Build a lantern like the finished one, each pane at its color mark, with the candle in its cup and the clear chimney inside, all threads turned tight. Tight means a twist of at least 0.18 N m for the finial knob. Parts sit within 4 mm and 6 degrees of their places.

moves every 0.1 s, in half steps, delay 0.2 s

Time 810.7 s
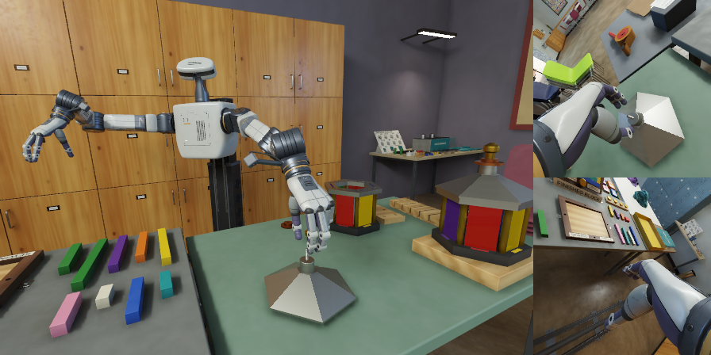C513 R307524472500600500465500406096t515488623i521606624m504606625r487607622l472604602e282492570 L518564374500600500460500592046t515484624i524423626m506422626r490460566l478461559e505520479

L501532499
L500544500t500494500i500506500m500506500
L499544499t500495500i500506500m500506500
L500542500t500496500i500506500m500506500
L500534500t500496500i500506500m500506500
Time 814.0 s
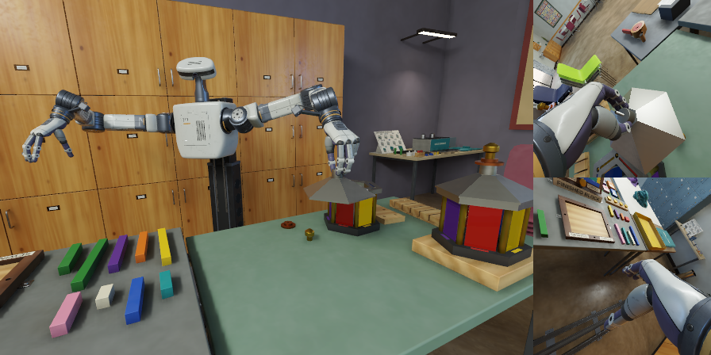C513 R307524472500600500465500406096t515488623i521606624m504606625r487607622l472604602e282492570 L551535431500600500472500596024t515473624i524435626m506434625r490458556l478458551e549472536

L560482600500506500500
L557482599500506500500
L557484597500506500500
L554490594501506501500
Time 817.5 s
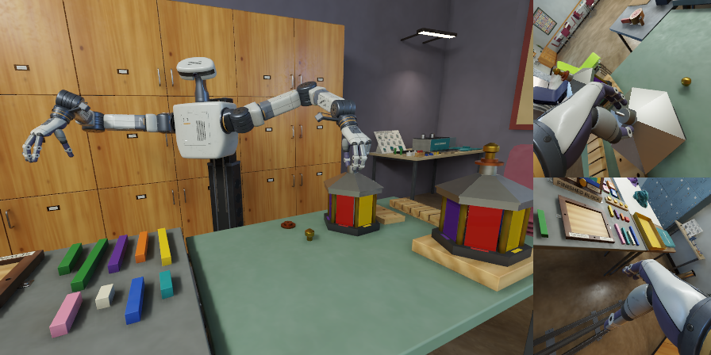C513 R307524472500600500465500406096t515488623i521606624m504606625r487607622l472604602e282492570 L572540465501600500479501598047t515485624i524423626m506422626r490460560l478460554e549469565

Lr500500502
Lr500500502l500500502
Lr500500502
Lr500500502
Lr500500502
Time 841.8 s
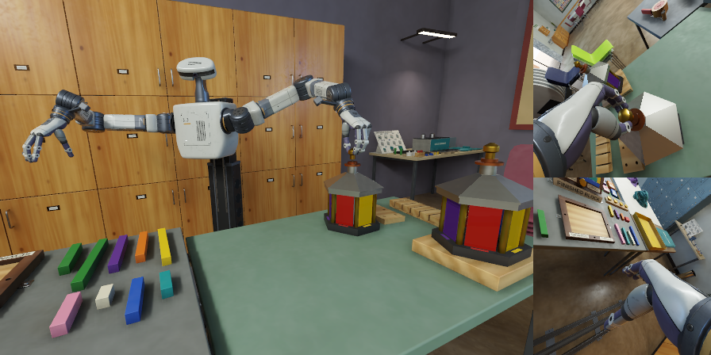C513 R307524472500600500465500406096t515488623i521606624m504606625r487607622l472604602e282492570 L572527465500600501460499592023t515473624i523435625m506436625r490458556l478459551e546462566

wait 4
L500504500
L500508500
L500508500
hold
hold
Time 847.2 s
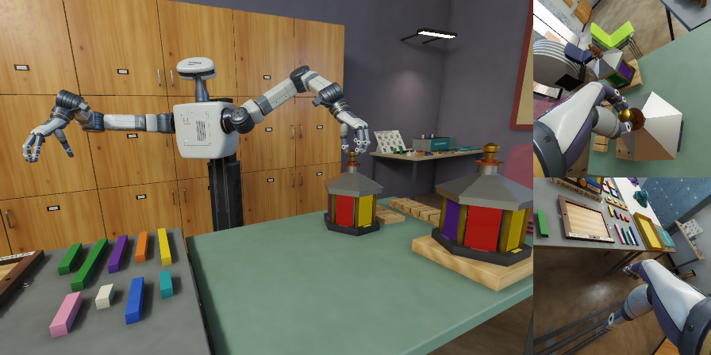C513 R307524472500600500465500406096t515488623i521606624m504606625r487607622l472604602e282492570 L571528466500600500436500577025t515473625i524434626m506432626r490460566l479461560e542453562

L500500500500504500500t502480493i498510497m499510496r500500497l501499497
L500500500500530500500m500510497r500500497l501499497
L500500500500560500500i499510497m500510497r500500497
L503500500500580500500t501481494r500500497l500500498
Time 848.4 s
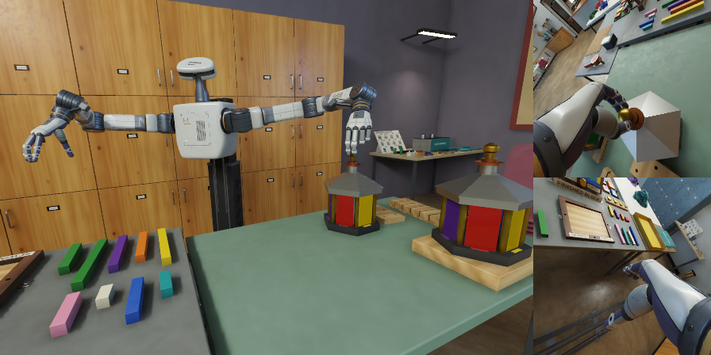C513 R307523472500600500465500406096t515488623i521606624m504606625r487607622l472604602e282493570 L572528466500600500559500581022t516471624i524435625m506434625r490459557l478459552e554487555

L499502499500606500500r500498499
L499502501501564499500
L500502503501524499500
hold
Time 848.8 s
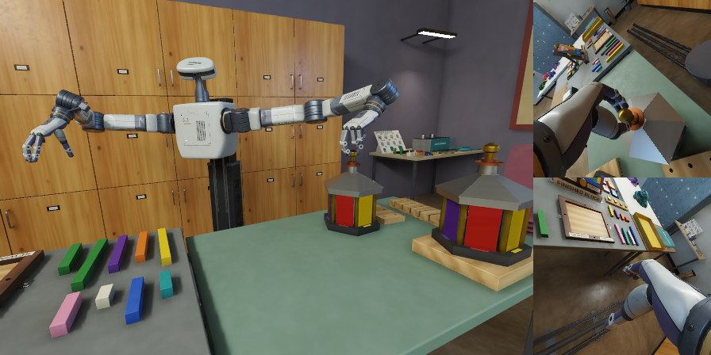C513 R307524472500600500465500406096t515488623i521606624m504606625r487607622l472604602e282492570 L572528465499600499597501526022t516471624i524435625m506434625r490457555l478458550e552492533

hold
hold
hold
hold
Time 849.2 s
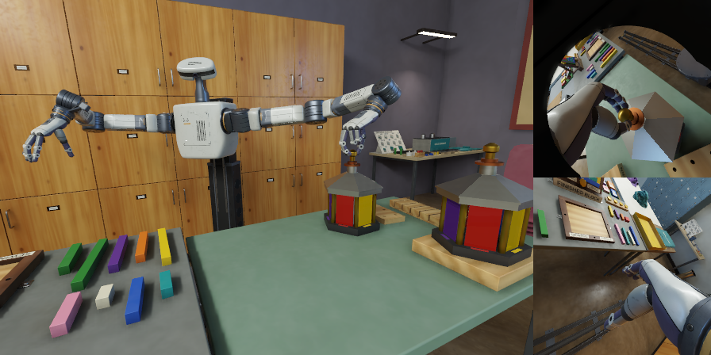C513 R307523472500600500465500406096t515488623i521606624m504606625r487607622l472604602e282492570 L572528465500600499597501524022t515471624i524435625m506434625r490457555l478458550e552492532

Lt500488497i499506499m500506498
Lt500498500i500501500m500501500
Lt500502500i500498500m500498500
Lt500503500i500496500m500496500
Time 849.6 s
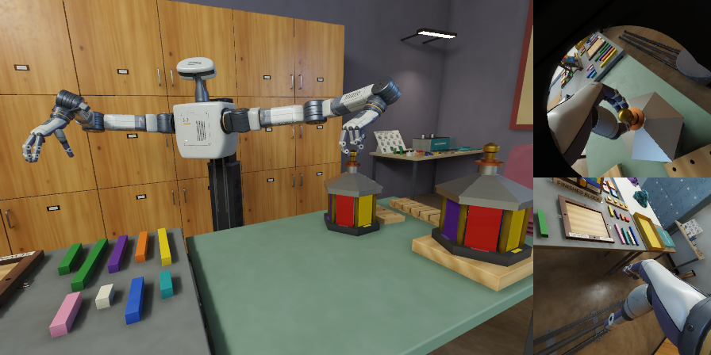C513 R307523472500600500465500406096t515488623i521606624m504606625r487607622l472604602e282492570 L572528465500600500597500524023t515472625i524434625m506434625r490457555l478458550e552492532

Lt500506500i500494500m500494500r500501501l500501501
Lt500506500m500495500r500501502l501503503
Lt500504500r500502506l500501504
Lt500501500r500501504l500501503
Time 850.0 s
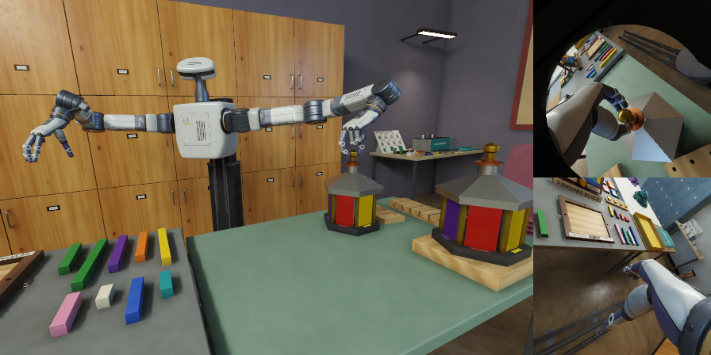C513 R307524472500600500465500406096t515488623i521606624m504606625r487607622l472604602e282493570 L572528465500600500597500524034t515478625i524429625m506428625r490457556l478459551e552492532

L501498501500482500500r500502507l501501506
L501498501501440499500
L501498501500400500500r500501504
L498498504500380500500i499500500
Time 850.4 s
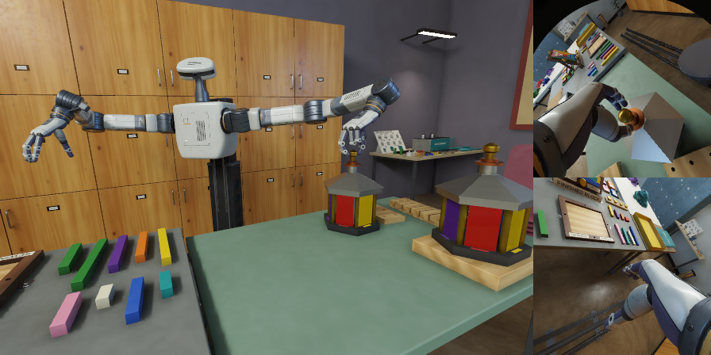C513 R307524472500600500465500406096t515488623i521606624m504606625r487607622l472604602e282492570 L572528465501600500592499538037t515479625i524428625m506427625r490460564l479461558e553491537

L498498504499376501500r500500501
L499498501499378501500l500500501
L499500499497384500500
L497500497497394500500
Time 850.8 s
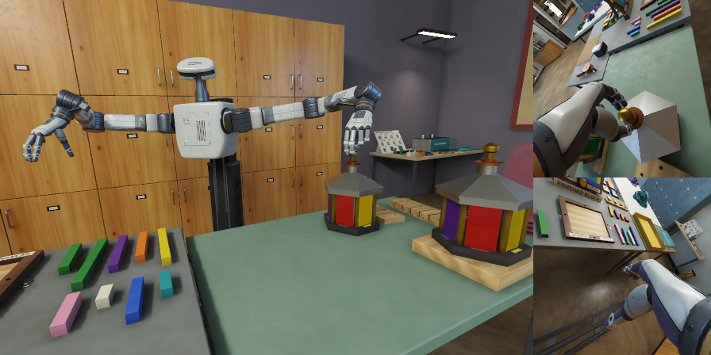C513 R307523472500600500465500406096t515488623i521606624m504606625r487607622l472604602e282492570 L572528466500600501546499589037t515479625i523428625m506427625r490460566l479461559e554486556

L496498498497404500500
L497498500499412499500e459386496
L499500499500416500500
L499502499500416500500
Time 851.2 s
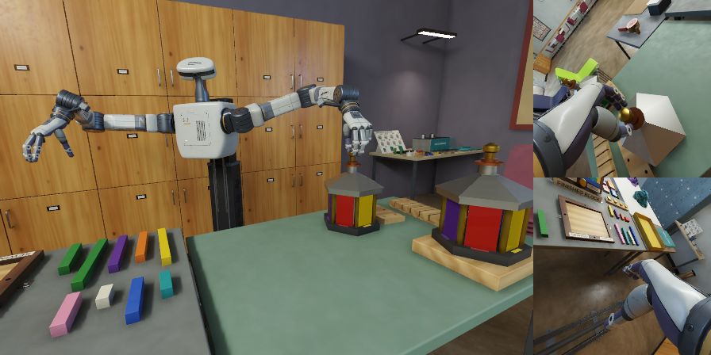C513 R307523472500600500465500406096t515488623i521606624m504606625r487607622l472604602e282492570 L572528466500600500479500598037t515479625i523428625m506427625r490460566l479461560e549471568

L497502497499414501500
L499500499499410501500e473448443
L499500499499406501500
L501500499500396500500
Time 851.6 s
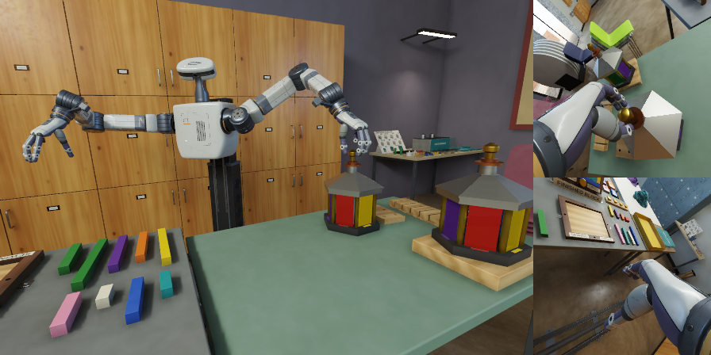C513 R307524472500600500465500406096t515488623i521606624m504606625r487607622l472604602e282493570 L571528466500600501430499572037t515479625i523428625m506427625r490460566l479461560e540450560

L503502500500384500500
L500502497500378500500
L500502497500376500500
L501502499500374500500
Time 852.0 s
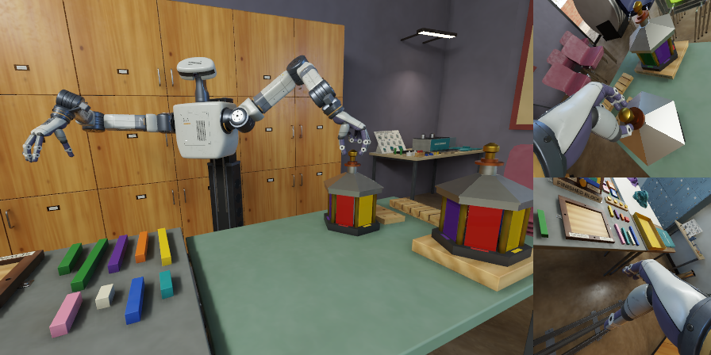C513 R307523472500600500465500406096t515488623i521606624m504606625r487607622l472604602e282492570 L571528465500600500400500509037t515479625i523428625m506427625r490460566l479461560e537446546

L501502501501374501500e491538400
L501502501501376501500e485538403
L500500500501380501500
L500500500501380501500e476540414
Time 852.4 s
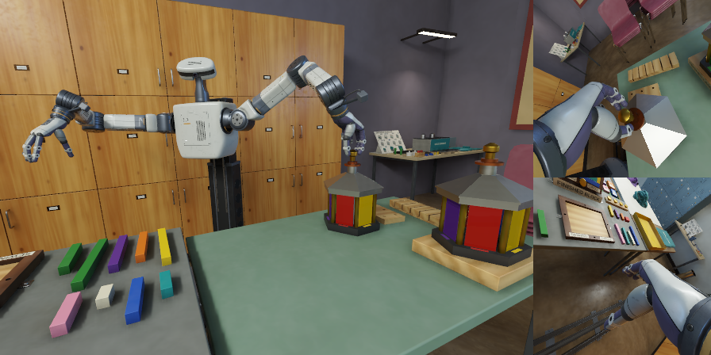C513 R307523472500600500465500406096t515488623i521606624m504606625r487607622l472604602e282492570 L572528465500600500433500426037t515479625i523428625m506427625r490460566l479461560e535453522

L501502501501380501500e468540413
L501500499500412500500e472528436
L500500497500456500500
L500498500
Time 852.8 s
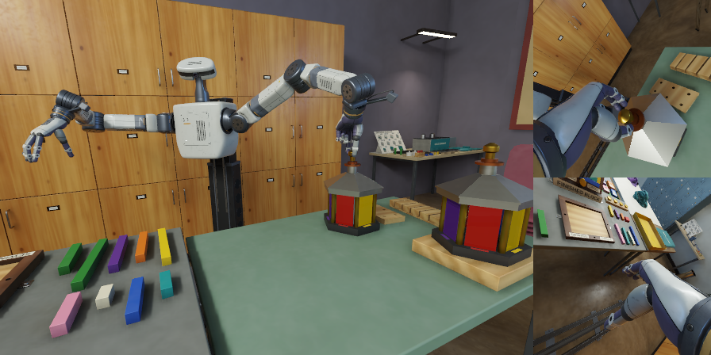C513 R307524472500600500465500406096t515488623i521606624m504606625r487607622l472604602e282492570 L572528465500600500502500400037t515479625i523428625m506427625r490460566l479461560e531460507

L500498503500498500500
hold
hold
Lt500494500i500505500m500505500
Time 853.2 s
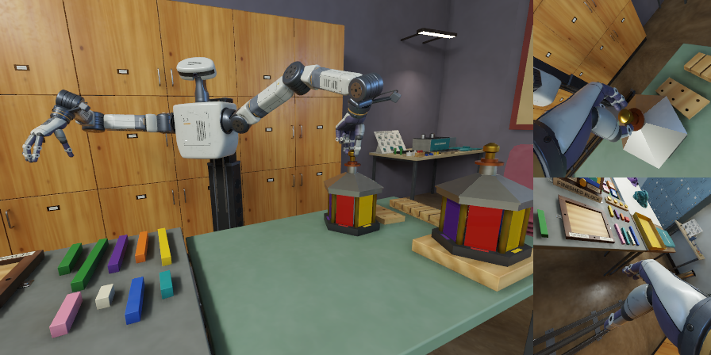C513 R307523472500600500465500406096t515488623i521606624m504606625r487607622l472604602e282492570 L572528465500600500508500400037t515479625i523428625m506427625r490460566l479461560e531461506

L500502500499502499500
L500502500i500505500m500505500
Lt499500500i500505500m500505500
Li500505500m500505500
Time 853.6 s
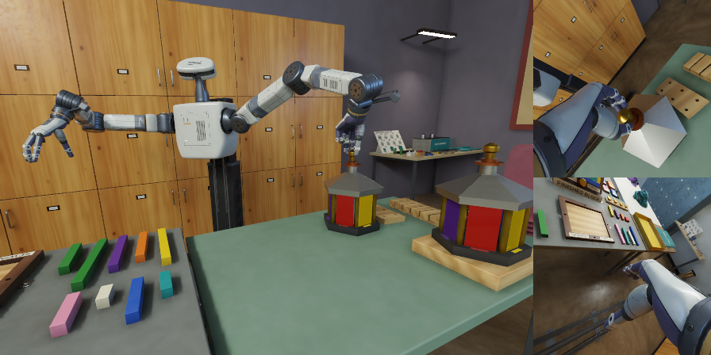C513 R307524472500600500465500406096t515488623i521606624m504606625r487607622l472604602e282492570 L572528465500600500507500400027t515475625i523433625m506432625r490460566l479461560e531460506

L500500500500508500500i500503500m500505500
L500500500500546500500t500495499m500501499
L499500499499588501500t501486497i500505498m500503498r500500498l500499498e488444535
L499500499500616500500t502479494i499508497m500506497r500500497l501500497
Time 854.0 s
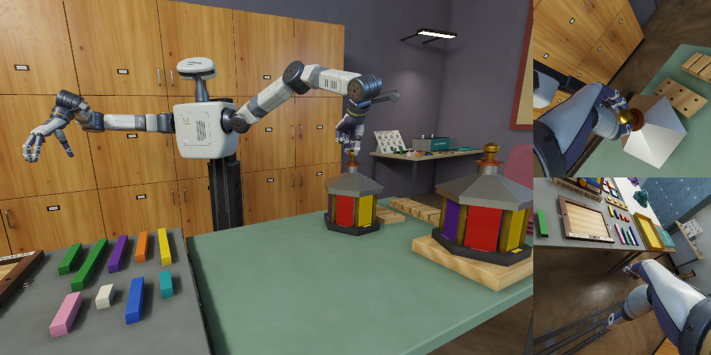C513 R307524472500600500465500406096t515488623i521606624m504606625r487607622l472604602e282492570 L572528465501600500497500400025t515476625i524435626m506436626r490460566l479461560e530459508

L497498500500624500500t502479494i499510497m500509497l501500497
L499498501500624500500i498511497m500510496r500500497l501500497e500438581
L500498500500622500500t501481494r500500497
L500498500499622499500l500500498
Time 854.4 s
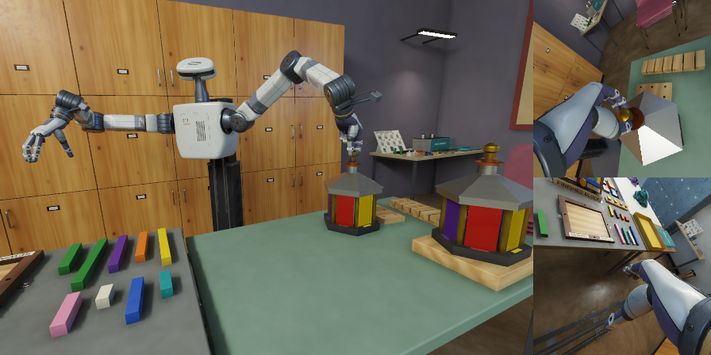C513 R307524472500600500465500406096t515488623i521606624m504606625r487607622l472604602e282493570 L571528465500600500433500425022t516472624i524435625m506436625r491460563l479461557e529449516

L499498501499624499500m500509497r500500497l500500498e513472604
L499498501500622500500
L499498501500622500500t500481494r499499497l500499498
L500500500499612501500e530520599
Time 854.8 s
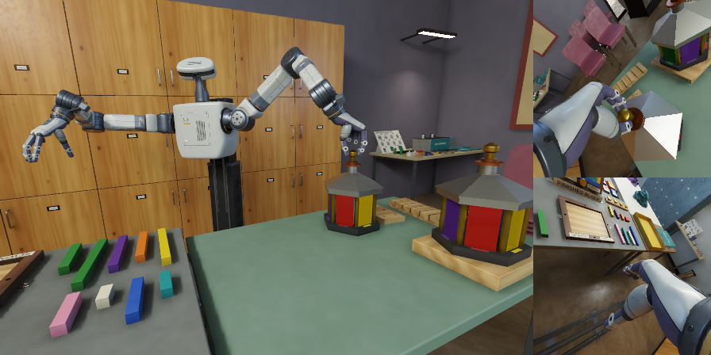C513 R307524472500600500465500406096t515488623i521606624m504606625r487607622l472604602e282493570 L571528465500600500400500508022t516472624i524436625m506436625r491460559l479461554e531440539

L500498500497604500500
L500498500499594499500r500499499l500499499
L501498499499590499500
L503498500500584500500
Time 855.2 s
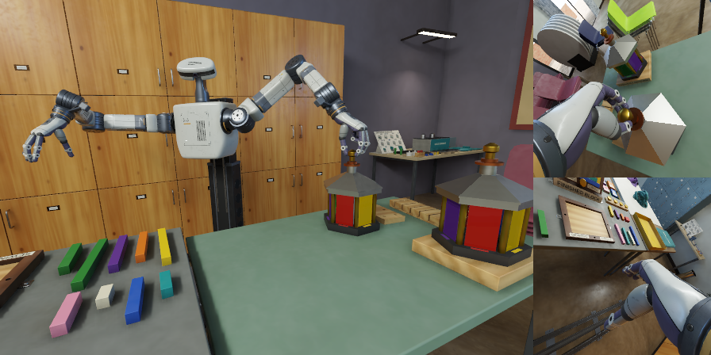C513 R307524472500600500465500406096t515488623i521606624m504606625r487607622l472604602e282493570 L571528465500600500430500571022t516472624i524436625m506436625r490459557l479460552e538446557

L503498500500584500500r500499499l500499499
L501498501500586500500
L500498500500588500500
L500498500500596500500r499499499
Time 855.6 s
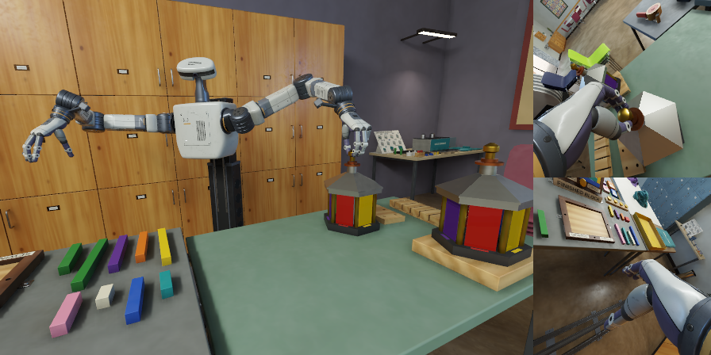C513 R307523472500600500465500406096t515488623i521606624m504606625r487607622l472604602e282493570 L572529465499600500478500598022t516472624i524436626m506436625r490458556l478458551e548466567

L500498500499606499500
L500498500499616499500
L501498499499622499500
L501498499500624497500
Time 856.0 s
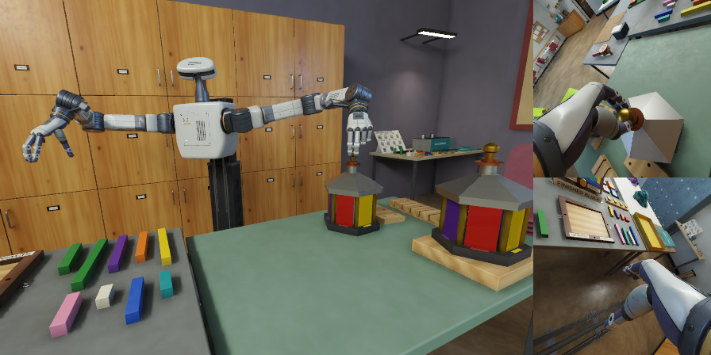C513 R307523472500600500465500406096t515488623i521606624m504606625r487607622l472604602e282493570 L572529465500600500545500589022t516472624i524436626m506436625r489457556l478458551e554484560

L500498500501624499500
L499500501501600499500
L499502501501556501500
L500500503
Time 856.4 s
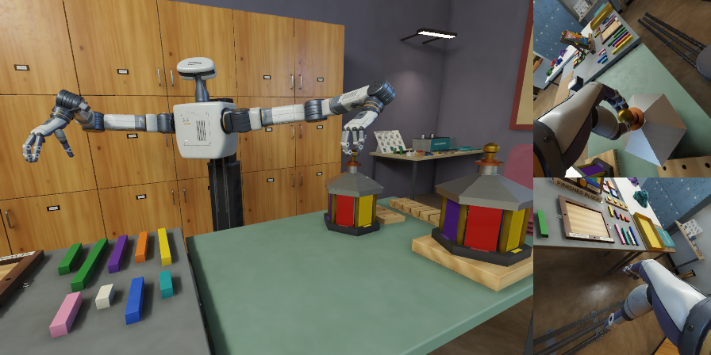C513 R307524472500600500465500406096t515488623i521606624m504606625r487607622l472604602e282492570 L572529465500600499595501531022t516472624i524435626m506436625r489457556l478458551e553491535

Lt499481494m500509496r500499500
hold
hold
hold
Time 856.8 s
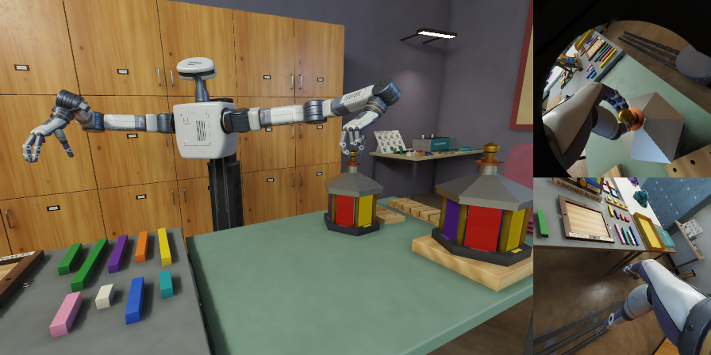C513 R307523472500600500465500406096t515488623i521606624m504606625r487607622l472604602e282492570 L572529465499600500597501524022t515472624i524436626m506436625r490457556l478458551e552492532

hold
L501498501
hold
hold
hold
